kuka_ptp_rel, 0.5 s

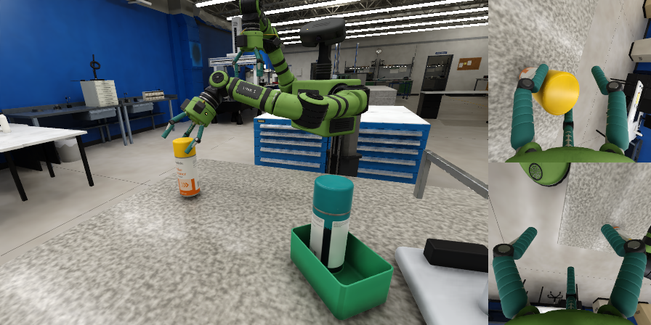R joints 149 -6 -121 57 -24 100 -128, 411 51 357, 0 0 -100, 0 100 0, 102. L joints 87 28 -69 73 45 -81 -36, 720 205 176, 68 17 -71, 69 16 70, 75. Torso joints 705. Camera 765 907 350, -32 -89 -34, -94 35 -3

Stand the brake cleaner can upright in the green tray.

R: PTP_REL {A1 -0.15, A2 -0.02, A3 -0.05, A4 -0.17, A5 -0.05, A6 0.05, A7 -0.11}
R: GRIP(102.0)
L: PTP_REL {A1 1.49, A2 9.17, A3 2.25, A4 2.37, A5 -1.16, A6 -6.63, A7 2.62}
L: GRIP(51.0)
